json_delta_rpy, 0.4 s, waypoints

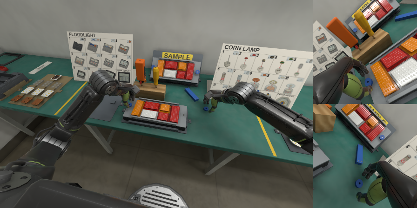R 565 -168 28, 1 1 -100, 97 25 1, 46, tips 15 16 124, 23 78 125, 6 76 125, -10 40 66, -22 39 59. L 471 233 72, -1 0 -100, -100 1 1, 33, tips 15 -23 125, 24 -71 126, 6 -71 125, -10 -40 66, -22 -39 60. Base. Head 12 48. Camera 100 17 512, 65 14 -75, 21 -98 0

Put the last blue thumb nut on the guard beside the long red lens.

{"right": {"position": {"x": -1.1, "y": 6.4, "z": -18.9}, "grip": 0.39, "thumb": {"thumb_x": 0.0, "thumb_y": 3.9, "thumb_z": -0.5}, "index": {"index_x": 0.0, "index_y": -2.6, "index_z": 0.0}, "middle": {"middle_x": 0.0, "middle_y": -1.8, "middle_z": -0.4}, "ring": {"ring_x": 0.0, "ring_y": 0.1, "ring_z": 0.2}, "little": {"little_x": 0.3, "little_y": -0.1, "little_z": -0.1}}, "left": {"position": {"x": -0.3, "y": -0.2, "z": 0.2}, "thumb": {"thumb_x": 0.2, "thumb_y": 0.1, "thumb_z": 0.0}, "index": {"index_x": 0.0, "index_y": -0.2, "index_z": 0.0}, "middle": {"middle_x": 0.0, "middle_y": 0.2, "middle_z": 0.1}, "ring": {"ring_x": 0.0, "ring_y": -0.3, "ring_z": 0.1}, "little": {"little_x": -0.2, "little_y": 0.0, "little_z": 0.1}}, "base": {"forward": 0.1, "left": 0.0, "turn_left": 0.0}}
